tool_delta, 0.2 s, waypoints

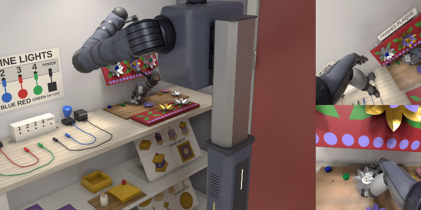R -143 661 1866, -44 88 -16, -35 0 94, 45, tips 16 5 124, 15 86 125, 6 44 74, -10 40 66, -21 39 60. L -231 369 1681, 0 100 0, 69 0 -73, 96, tips 15 12 123, 21 -106 124, 4 -106 125, -13 -107 122, -28 -104 102. Base. Camera 683, -1 35 94, 100 2 0

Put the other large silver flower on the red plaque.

R500500500500500500485t499503500i500497500m500500500r500500499l501500499 L501500500 B500500499
